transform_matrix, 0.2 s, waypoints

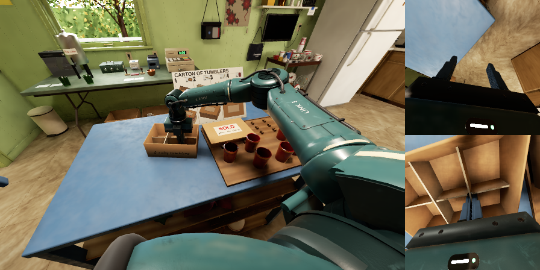R 552 -157 48, 0 0 -100, -50 -87 0, 2. L 445 328 198, 27 0 -96, -24 97 -7, 68. Base. Head -27 40. Camera 105 -38 473, 68 -35 -65, -45 -89 0
right matrix: 0.869 -0.495 0.002 0.552 -0.495 -0.869 0.000 -0.157 0.002 -0.001 -1.000 0.048; gripper: 0.002
left matrix: -0.932 -0.244 0.268 0.445 -0.255 0.967 -0.004 0.328 -0.258 -0.072 -0.963 0.198; gripper: 0.068
base: 0.000 0.000 0.000
head: -0.470 0.702

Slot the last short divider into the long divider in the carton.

right matrix: 0.869 -0.495 0.003 0.552 -0.495 -0.869 -0.001 -0.157 0.003 -0.001 -1.000 0.047; gripper: 0.013
left matrix: -0.932 -0.244 0.268 0.445 -0.255 0.967 -0.004 0.328 -0.258 -0.072 -0.964 0.198
